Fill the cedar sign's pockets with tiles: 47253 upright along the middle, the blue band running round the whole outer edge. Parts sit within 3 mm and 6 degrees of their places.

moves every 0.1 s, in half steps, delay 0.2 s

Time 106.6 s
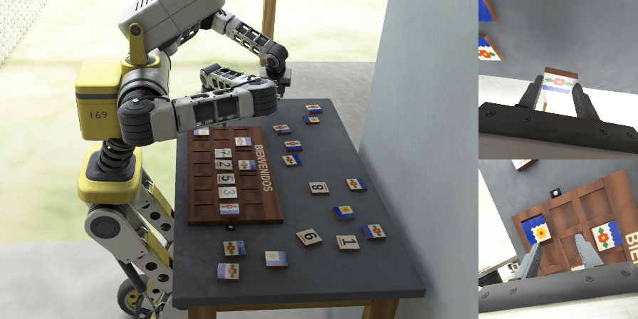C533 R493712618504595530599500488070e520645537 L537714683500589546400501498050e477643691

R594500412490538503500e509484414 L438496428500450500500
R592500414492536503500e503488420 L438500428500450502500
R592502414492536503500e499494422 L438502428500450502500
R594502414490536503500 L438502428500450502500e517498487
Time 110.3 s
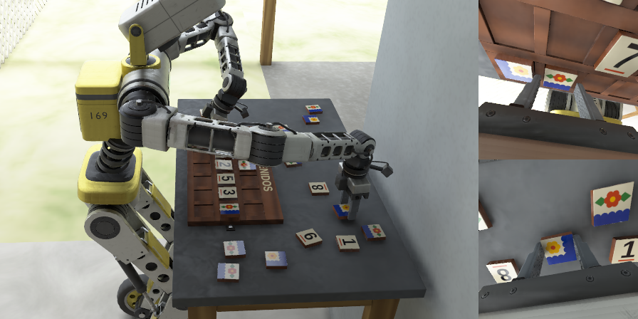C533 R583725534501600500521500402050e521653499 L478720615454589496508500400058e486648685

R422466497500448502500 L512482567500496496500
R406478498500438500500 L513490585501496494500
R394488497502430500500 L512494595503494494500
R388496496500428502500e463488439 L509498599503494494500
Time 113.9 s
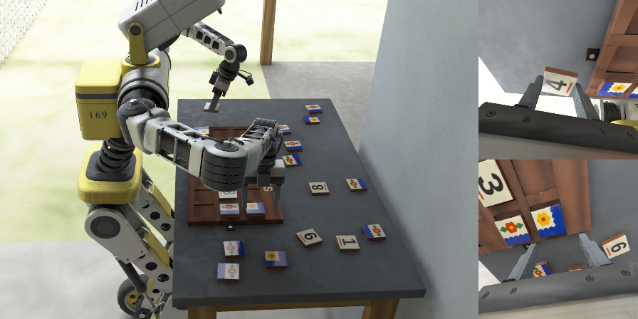C533 R523716519501599486600500507070e497644461 L486715657467594510472501404050e454650700

R523498420476502498500 L527498402500584500500e637470430
R523500420476502498500 L523504402498584502500e626482419
R521504422476502500500 L518506403498582502500
R520510429478502498500 L514512411498572500500
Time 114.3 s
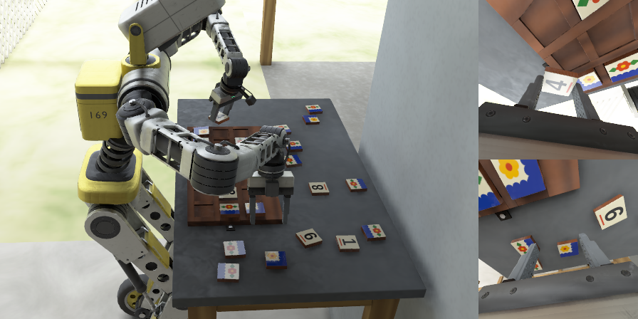C533 R528716501501595469600500505070e493644458 L492715635480593529419501441050e485643685

R515516441482502498500 L508518426498560500500
R512518457486500499500 L505520446498546500500
R509518471490500499500 L503520464500530500500
R505510486 L502514482500514500500
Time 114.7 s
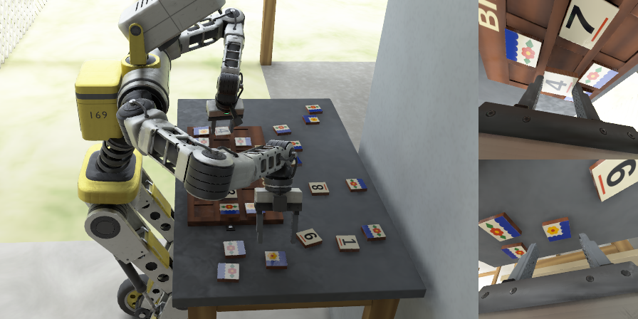C533 R532719487502590456600500504070e491646456 L494718618495594535401500485050e501644668

R500504496
L500500500
L500498500500500500500
R500500502
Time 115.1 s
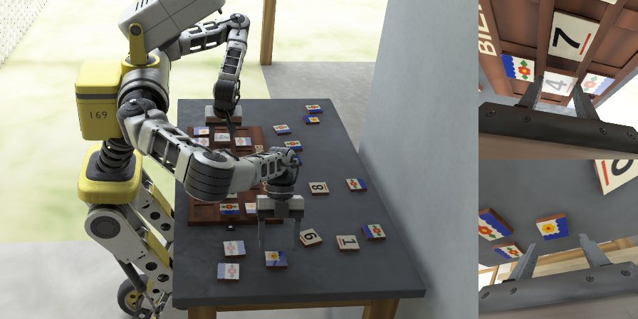C533 R532720485502589454600500504070e491646456 L495720616497594535400500491050e503646665

R499502506 L500500500
R497508512500502500500 L500502500
R497518512e515496511 L500510502
R499526508500502500500e515500511 L502516504
R500530504 L502518502
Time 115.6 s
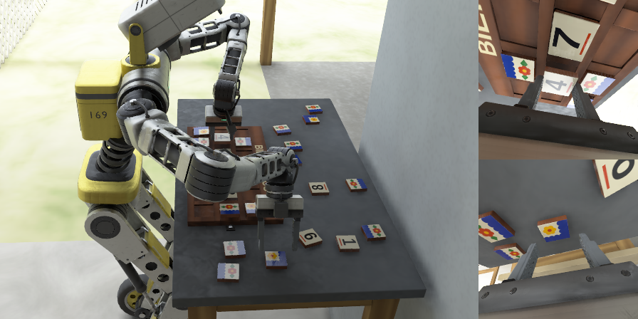C533 R532722487501589454600500503070e493646458 L495721616497594535400500492050e503646665

R498532502 L500518500
R500522500 L500512500
R500512500500500500471 L500506500500500500510
L500502500500500500508
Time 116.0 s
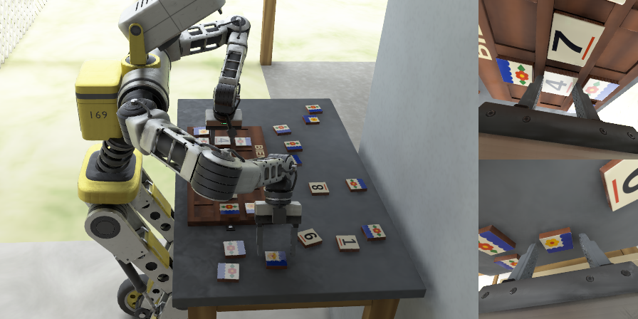C533 R532728488501589454600500502070e495648459 L495725616497594535400500492050e503648664

hold
hold
R502498500 L500498500
R500484500 L500482500
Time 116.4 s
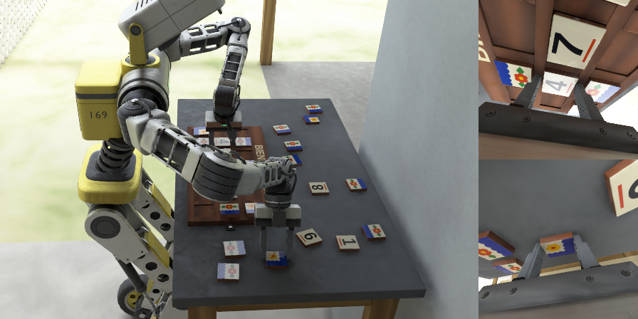C533 R532729488501589454600500502050e495648459 L495725616497594535400500492058e503648664

R498466502500502500500 L502464500500498500500
R487456511500512500500 L516462501498486498500
R474452524500526500500 L536470503496472498512e486478519
R457456538498540500500 L558478503494456499500e486484519
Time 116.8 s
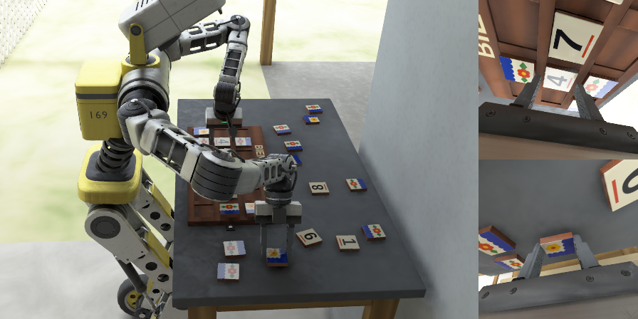C533 R531724488500589454600500501050e494646458 L495720616497594535401500490058e502645666

R443464551498554502500 L574482502492442497500e486494521
R430478562500566502500 L588490506490428495500e488502517
R422488569500572500500 L600496507491420493500e493504511
R420496571500576500500 L604498505491418491500
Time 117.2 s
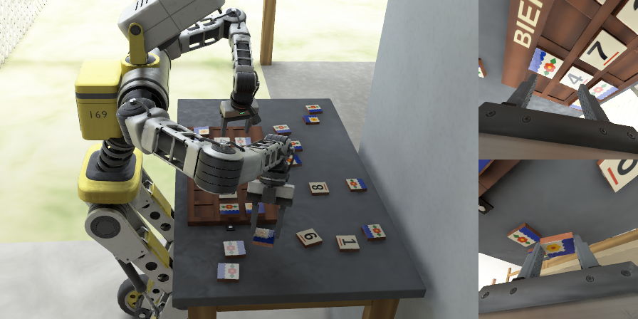C533 R521715498485589456594500466050e498645462 L509715617486595527412500453070e499643670

R420500571502578502500e509502509 L604502505493418489500
R420502571502578502500 L604504505495418488500
R420506571500576500500 L602506505495418488500
R428512564500568500500 L590512504497428490500
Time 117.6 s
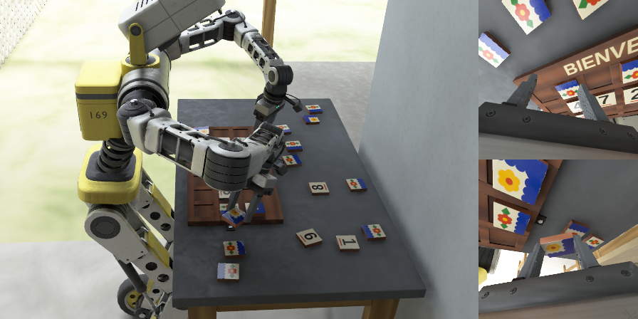C533 R503714513463589472560500420050e500645464 L533715618481598509457500410070e500645669

R439518555502558502500 L576518505499440490500
R456524540502544502500 L556522503501456492500e516510475
R470524527502530500500 L538522501503470494500
R485514515 L520514500500484496500
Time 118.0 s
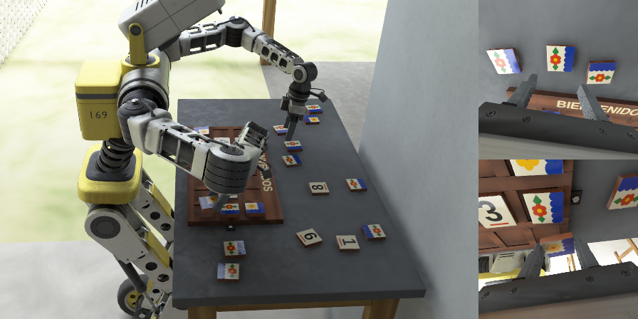C533 R488717526454588492517499401050e500649463 L551718620486599498508500400070e504649664

R496504504500504500500 L504506498500496498500
hold
hold
R506504499
